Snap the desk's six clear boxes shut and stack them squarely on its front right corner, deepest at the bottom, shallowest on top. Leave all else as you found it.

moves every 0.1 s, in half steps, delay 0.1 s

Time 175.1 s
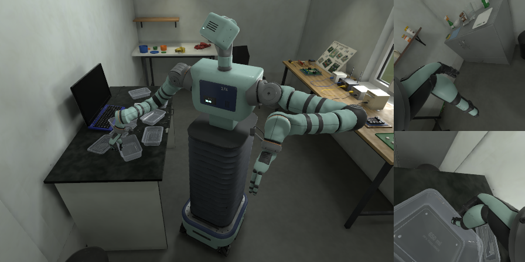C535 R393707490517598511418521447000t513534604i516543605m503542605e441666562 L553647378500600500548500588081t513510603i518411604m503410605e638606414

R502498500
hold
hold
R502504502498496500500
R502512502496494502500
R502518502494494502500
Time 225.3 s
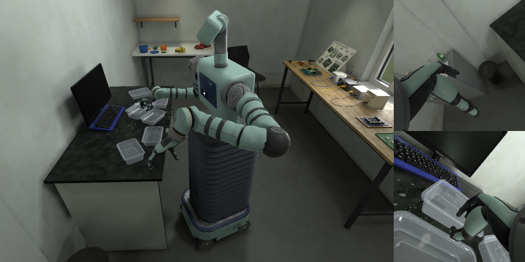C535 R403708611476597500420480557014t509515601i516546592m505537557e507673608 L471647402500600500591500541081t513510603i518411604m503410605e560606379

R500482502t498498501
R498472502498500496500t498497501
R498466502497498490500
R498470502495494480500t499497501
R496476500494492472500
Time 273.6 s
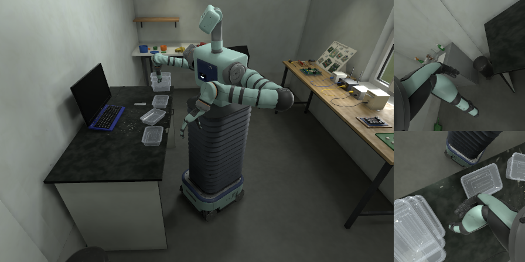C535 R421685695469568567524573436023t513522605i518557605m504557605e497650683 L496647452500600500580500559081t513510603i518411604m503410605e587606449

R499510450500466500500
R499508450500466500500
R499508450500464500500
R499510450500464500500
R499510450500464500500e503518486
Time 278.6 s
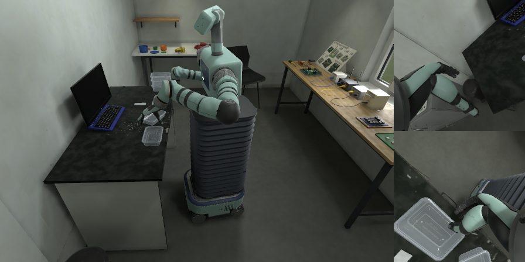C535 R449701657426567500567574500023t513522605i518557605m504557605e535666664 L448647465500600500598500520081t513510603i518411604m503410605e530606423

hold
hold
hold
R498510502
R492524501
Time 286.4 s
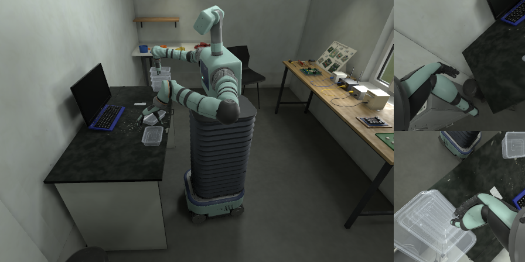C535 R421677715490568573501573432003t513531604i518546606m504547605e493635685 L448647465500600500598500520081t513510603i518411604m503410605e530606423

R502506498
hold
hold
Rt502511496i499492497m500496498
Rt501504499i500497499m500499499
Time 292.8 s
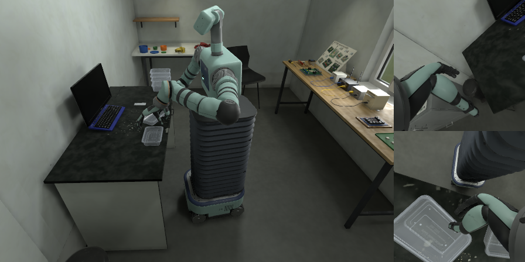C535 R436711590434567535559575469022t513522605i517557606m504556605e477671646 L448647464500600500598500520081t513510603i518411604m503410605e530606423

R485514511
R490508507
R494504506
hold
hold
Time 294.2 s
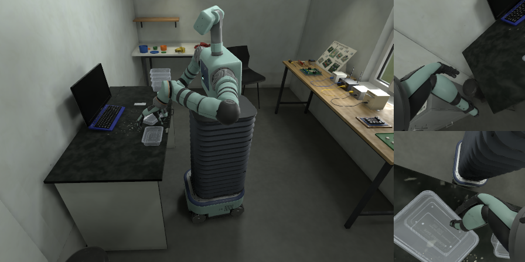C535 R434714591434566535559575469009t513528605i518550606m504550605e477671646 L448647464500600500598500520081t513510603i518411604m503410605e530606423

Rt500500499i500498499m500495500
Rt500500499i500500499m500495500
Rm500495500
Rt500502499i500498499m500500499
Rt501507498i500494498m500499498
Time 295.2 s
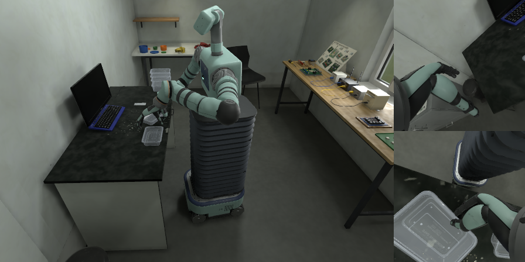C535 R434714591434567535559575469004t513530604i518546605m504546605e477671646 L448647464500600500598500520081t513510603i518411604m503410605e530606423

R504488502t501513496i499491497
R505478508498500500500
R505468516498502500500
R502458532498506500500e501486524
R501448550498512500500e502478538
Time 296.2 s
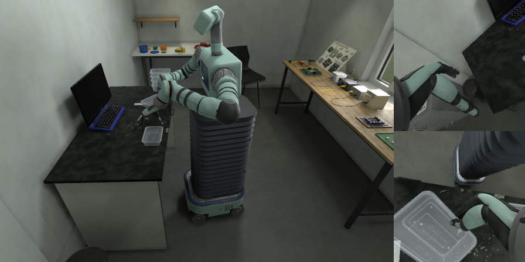C535 R432692618442567546551574456003t513530605i517545605m504546605e480655668 L448647464500600500598500520081t513510603i518411604m503410605e531605423

R488444593500524500500e518436557
R488444593502524500500e523436552
R488446593502522500500e525438546
R490444594502522500500e527438542
R490444592502524500500e528440536
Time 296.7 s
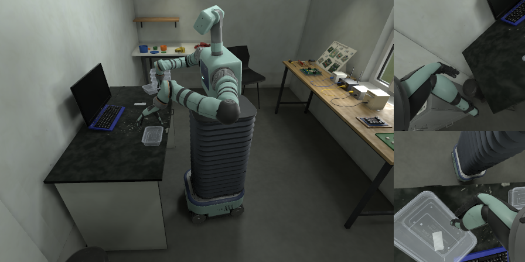C535 R429677644453568557541574446003t513530605i517545605m504546605e487638682 L448647464500600500598500520081t513510603i518411604m503410605e531606423

R488444591502524500500e526446528
R488444593502522500500e527450524
R490444592502522500500e523452519
R490444592502522500500e517460513
R488448593502524500500e511468509
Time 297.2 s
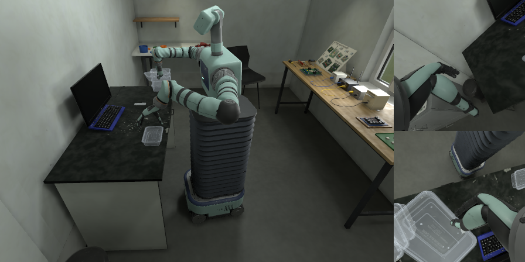C535 R426662670467568565528573438003t513530605i517545605m504546605e495624688 L448647465500600500598500520081t513510603i518411604m503410605e530606423

R488452595502524500500e508472506
R488460599502524500500e504478504
R490470600502524500500e494490500
R490482600504524500500
R488494595504524500500
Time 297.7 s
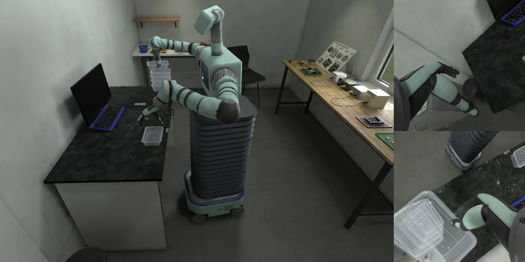C535 R423653698482568571513573433003t513530605i517545605m504546605e495620689 L448647465500600500598500520081t513510603i518411604m503410605e530605423

R491504582502520500500
R494510564502514500500
R497512542504510500500
R499512520504506500500
R501508508
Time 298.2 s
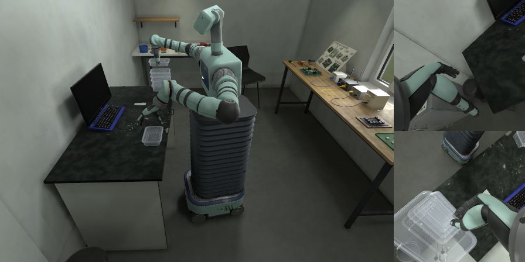C535 R421655714492568573505573432003t513530605i517545605m504546605e491622688 L448647465500600500598500520081t513510603i518411604m503410605e530606423

hold
Rt500513495i500491496m500497498
hold
hold
hold
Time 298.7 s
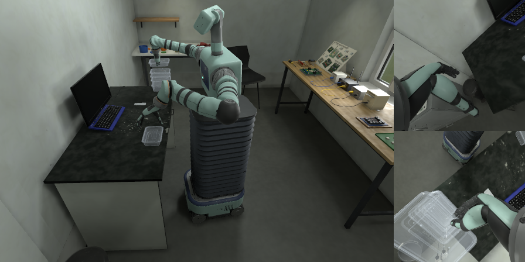C535 R421656714492567573505574433003t512530604i518545605m504547605e491622688 L448647465500600500598500520081t513510603i518411604m503410605e530606423

hold
hold
R502496496
hold
hold
R504498498
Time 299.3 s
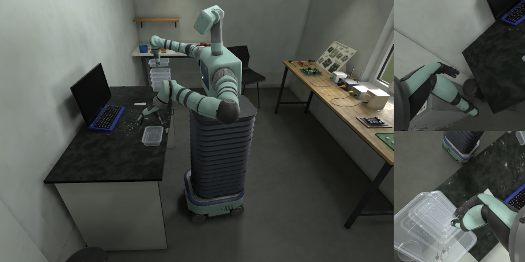C535 R421656714492567574505574433003t512530604i518545605m504547605e491622688 L448647465500600500598500520081t513510603i518411604m503410605e530606423

R504508498500502502500e502516498
R502524500500504506500
R502540500500504508500
R502548500500504508500t502513496
R502540500
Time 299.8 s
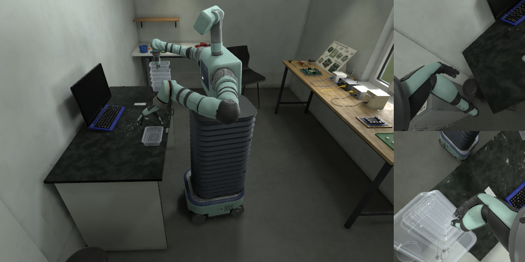C535 R421665714491567573499574432003t512530604i518545605m504547605e493630687 L448647465500600500598500520081t513510603i518411604m503410605e530606423

R502526500
R502514498
R502506498
hold
hold
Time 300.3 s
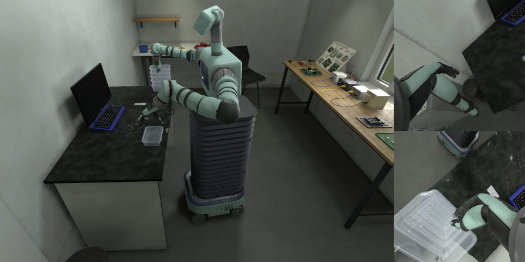C535 R421670714491567573499574432005t512529605i518546605m504547605e493633686 L448647465500600500598500520081t513510603i518411604m503410605e530606423

hold
Rt501507498i500496498m500498499
Rt500501500i500499500m500499500
Rt500499500i500501500m500501500
Rt500498500i500501500m500502500
Rt500498500i500502500m500503500
Rt500497500i500503500m500503500
Rt500493500i500511500m500508500
Rt501495500i500509500
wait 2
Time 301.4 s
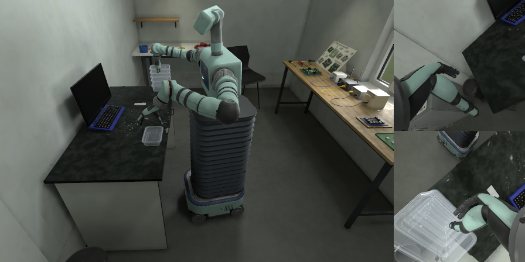C535 R421670714491567573499574432020t512522605i518555605m503555605e493633686 L448647465500600500598500520081t513510603i518411604m503410605e530606423

hold
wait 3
R504492494
R505486484
R506482468500498500500
R511482453500494500500
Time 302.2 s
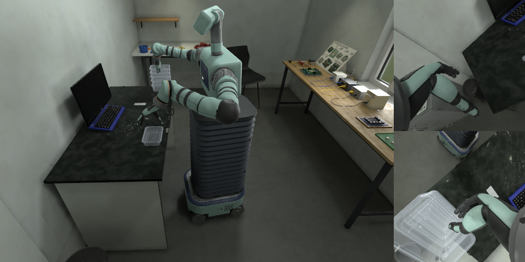C535 R422668712491567573499574432022t513522605i518556605m503556605e494631687 L448647465500600500598500520081t513510603i518411604m503410605e530606423

R516490435500488500500e520500505
R517502417498482500500e520512501
R520514405498476498500
R522520399500474498500
R524522397498474498500
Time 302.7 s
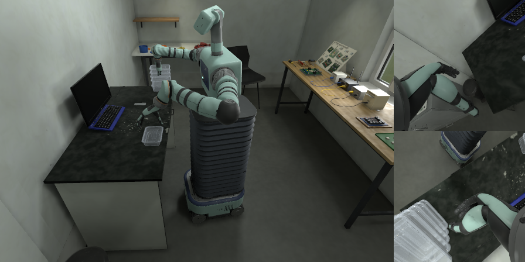C535 R425669690479567571510574434022t513522605i518556605m503556605e500632688 L448647465500600500598500520081t513510603i518411604m503410605e530606423

R522524397498472498500e500518494
R522524397498472498500e493522492
R522522397498472498500e485522489
R518524397498472498500
R514524397498474498500
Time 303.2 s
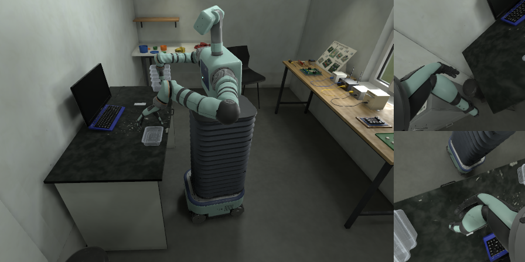C535 R430676662462567564528574439022t513522605i518556605m503556605e497637685 L448647465500600500598500520081t513510603i518411604m503410605e530606423

R508524396500472498500e455530475
R500522398500472500500e448540463
R496522398498472500500e445542456
R496522398498472498500e443544450
R502522398500474498500e445544444
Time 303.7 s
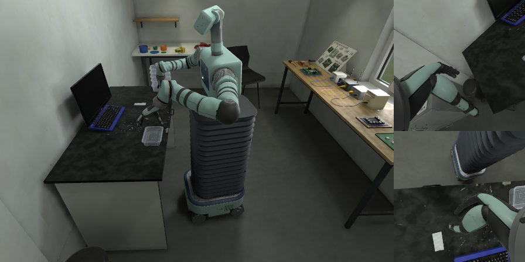C535 R430683633448567553543574449022t513522605i518556605m503556605e482647675 L448647464500600500598500520081t513510603i518411604m503410605e530606423

R508520396500474500500e452540441
R518518399498476500500e458540439
R526520401498476500500e464538438
R532522404498474500500e470538434
R538520406500474500500e476536432
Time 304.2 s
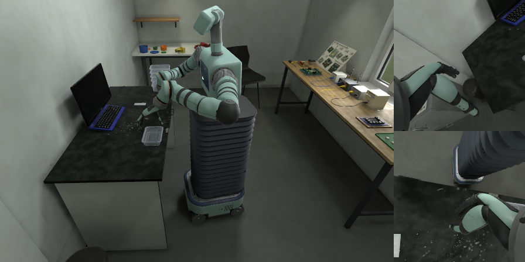C535 R434690604437567539555575462022t513522605i518556605m503556605e470658658 L448647464500600500598500520081t513510603i518411604m503410605e530606423

R544520409500474498500e482536429
R546520411500474498500e489536427
R542522408500472500500e493534425
R536522406500472500500e497532420
R530522406500474498500e501530418
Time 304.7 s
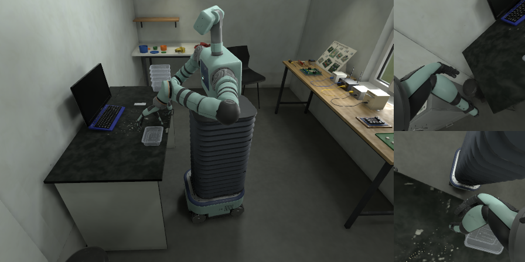C535 R444697577429566523563575478022t513522605i518556605m503556605e466667636 L448647464500600500598500520081t513510603i518411604m503410605e530605423

R524524403500472498500e505526416
R522522403498472500500e507520416
R520520405498474500500e507514420
R517520415500476500500e506506428
R514514431500478500500e494492443
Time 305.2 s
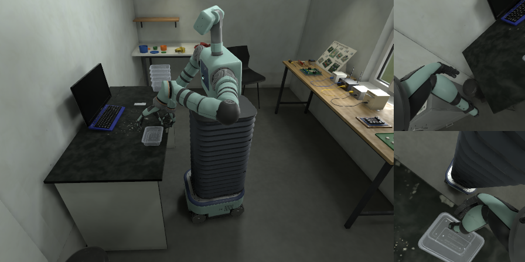C535 R450704549426567506567575496022t513522605i518556605m503556605e467672613 L448647464500600500598500520081t513510603i518411604m503410605e530606423

R511508453498486500500e484486465
R506504474498492500500e485488481
R503500490e492492494
R502498500
hold
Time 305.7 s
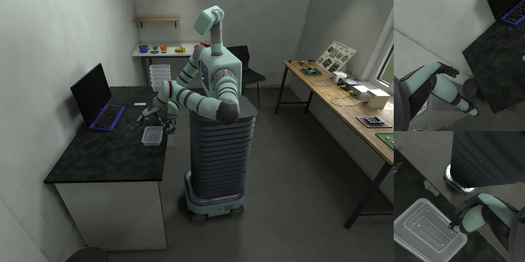C535 R452706538425566498566575502022t513522605i518556605m503556605e465669607 L448647464500600500598500520081t513510603i518411604m503410605e530605423

hold
hold
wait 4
R500498504
hold
hold
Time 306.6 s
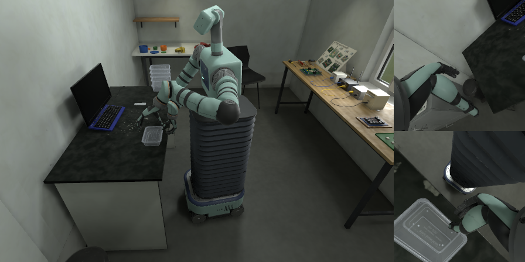C535 R452706539425567498567575502022t513522605i518556605m503556605e465669607 L448647464500600500598500520081t513510603i518411604m503410605e530606423

hold
R496504504
R488512503
R480516501
R476520501
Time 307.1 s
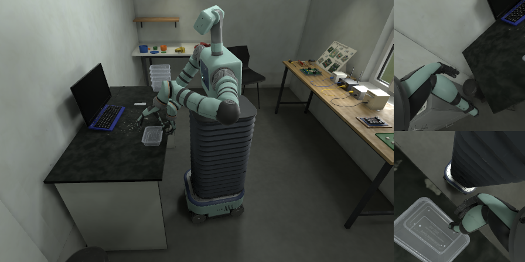C535 R449709539425567498567575502022t513522605i518556605m503556605e464669608 L448647464500600500598500520081t513510603i518411604m503410605e530606423

R478518503
R482514503
R488510501
R494504502
hold
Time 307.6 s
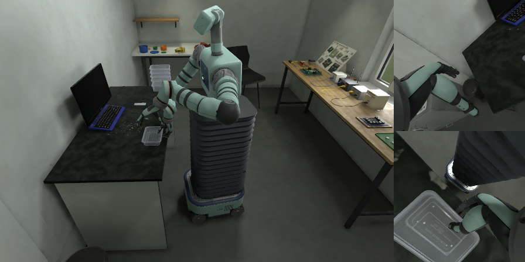C535 R444714539425567498567575502022t513522605i518556605m503556605e464668608 L448647464500600500598500520081t513510603i518411604m503410605e530605423

R502498502
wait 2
Rt500504500i500497500m500497500
Rt500506500i500495500m500495500
Rt500506500i500495500
Rt500506500i500495500m500495500
Rt500505500i500495500m500495500
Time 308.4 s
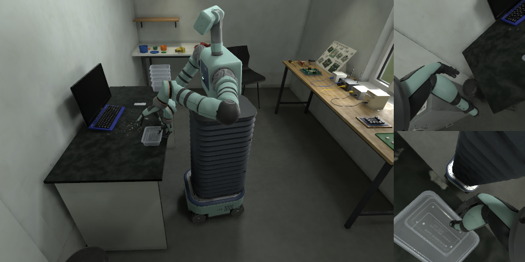C535 R444714539425567498567575502011t513528605i518552605m503552605e464668608 L448647464500600500598500520081t513510603i518411604m503410605e530606423

Rt500505500i500494500m500495500
Rt500500499i500494500m500499500
Rt500506498i500497499m500499499
Rt501509497i499496498m500499499
Ri499498498
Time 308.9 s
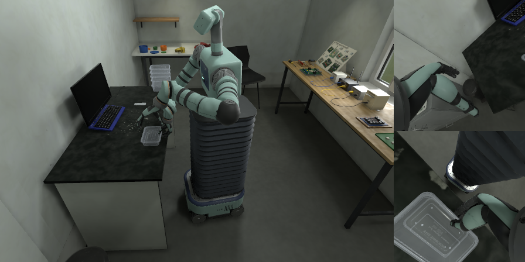C535 R444714539425567498567575502005t513530605i518548606m503548605e464668608 L448647464500600500598500520081t513510603i518411604m503410605e530606423

Rt501509497i499496498m500498499
Rt501508498
Rt501508498i500495499m500497499
Rt501509497i500494498
R502492502498498500500t501511497m500496499
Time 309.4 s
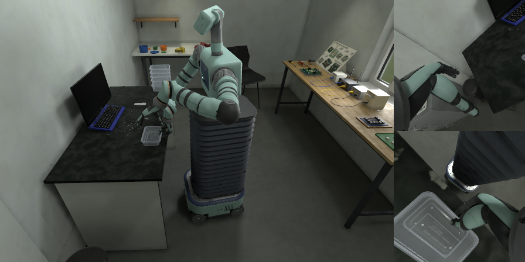C535 R444714539425567498567575502004t513531605i518548605m503548605e464668608 L448647464500600500598500520081t513510603i518411604m503410605e530606423

R504486504
R503476514498502498500t501513496i499492497m500495498
R502466526498504498500
R499460542498508500500
R496456558498514500500
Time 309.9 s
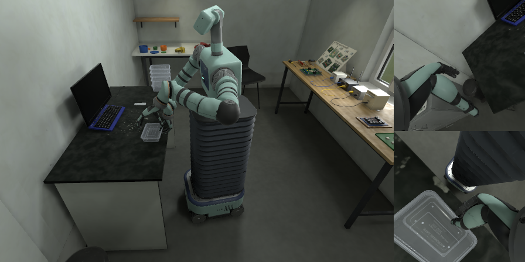C535 R445707544426567499567574499003t513532605i517548605m503548605e462667614 L448647464500600500598500520081t513510603i518411604m503410605e530606423

R491454576500520500500e490492558
R487456587502522500500e490486565
R484456591502524500500e485474573
R482456593502526500500e485464577
R480458595502526500500e487460577
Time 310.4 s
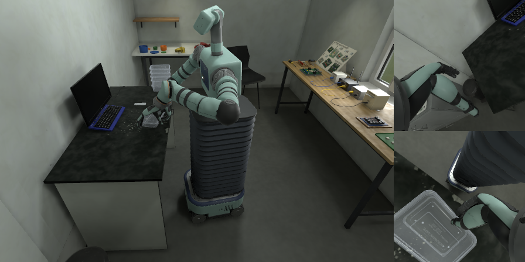C535 R441695568427568513566574485003t513532605i517548605m503548605e459662633 L448647464500600500598500520081t513510603i518411604m503410605e531605423

R478456595502526500500e489456579
R472456592502526500500e495452578
R468456590500526500500e501448574
R466456590500526500500e507448573
R466458590502524500500e514450567
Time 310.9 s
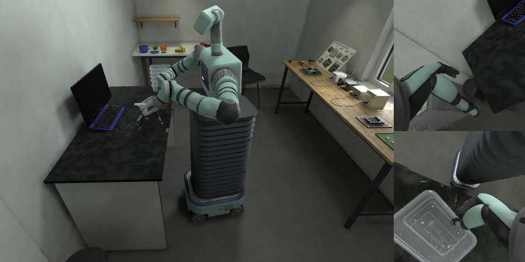C535 R433683594433568530560573469003t513532605i517548605m503548605e459649655 L448647464500600500598500520081t513510603i518411604m503410605e531606423

R470458590502524500500e522450565
R476458593502524500500t500513495m501495497e528448564
R484460595502524500500e536448564
R490460596502524500500e542448561
R498458596502524500500
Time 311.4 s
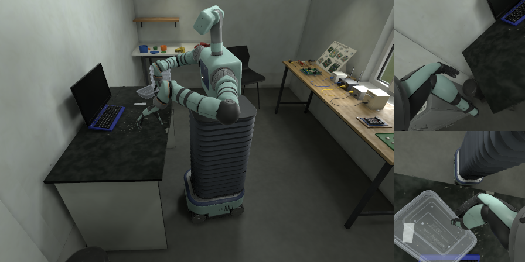C535 R428672620442568545552573457003t512532605i517547605m504548605e469634674 L448647464500600500598500520081t513510603i518411604m503410605e531605423

R504458594502522500500
R506458595502522502500
R508458595502524500500e562440542
R506458595502526500500e560440534
R502456594502526500500e555442525
